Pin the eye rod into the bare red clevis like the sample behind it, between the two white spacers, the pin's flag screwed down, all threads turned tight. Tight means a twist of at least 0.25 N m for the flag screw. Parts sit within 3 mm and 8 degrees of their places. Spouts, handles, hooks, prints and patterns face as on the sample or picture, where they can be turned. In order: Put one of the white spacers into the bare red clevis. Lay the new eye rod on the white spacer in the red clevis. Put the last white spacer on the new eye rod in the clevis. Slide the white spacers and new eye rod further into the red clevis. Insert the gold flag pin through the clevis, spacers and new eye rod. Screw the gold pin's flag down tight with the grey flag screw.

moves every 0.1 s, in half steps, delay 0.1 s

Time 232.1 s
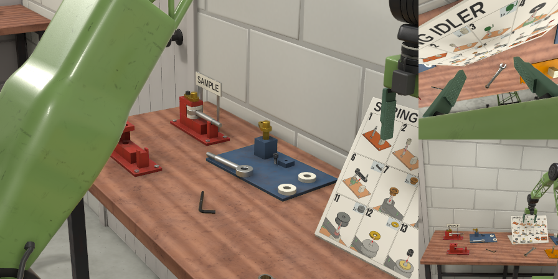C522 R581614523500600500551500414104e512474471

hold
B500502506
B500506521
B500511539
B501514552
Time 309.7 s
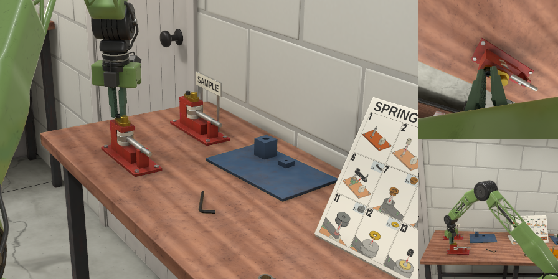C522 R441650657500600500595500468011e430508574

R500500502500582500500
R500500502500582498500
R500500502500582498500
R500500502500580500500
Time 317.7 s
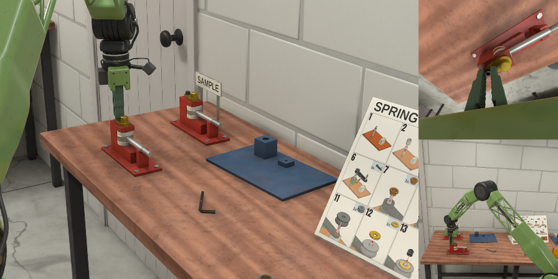C522 R441650657500600500527500404011e430508574

hold
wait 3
R500500500500504500500
R500500500500534500500
R500500500500566500500
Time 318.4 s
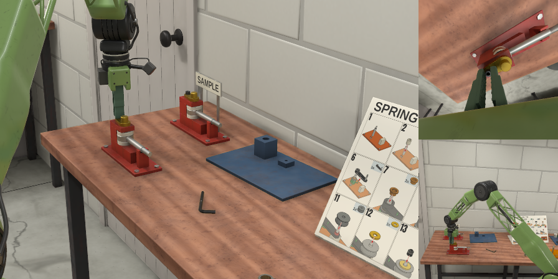C522 R441650657500600500523500403011e430508574

R500500502500578500500
R500500502500580500500
R498500502500582498500
R500500502500582498500
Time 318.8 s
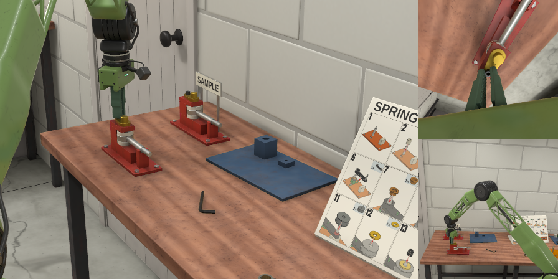C522 R441650657500600499465499406010e430508574

R500500502502582500500
R500500502502568500500
R500500502500542500500
R500500502500522500500
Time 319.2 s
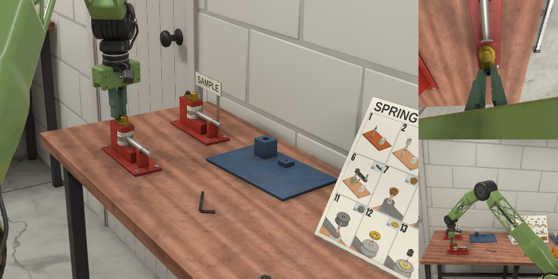C522 R441650657500600500423500436011e430508574

R500500502500516500500
R500500502500514500500
R500500500500514500500
R500500500500520500500
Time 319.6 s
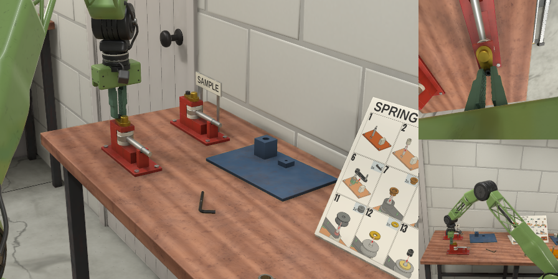C522 R441650657500600500416500446011e429508574

R500500500500532500500
R500500500500538500500
R502500500500540500500
R500500500500540500500
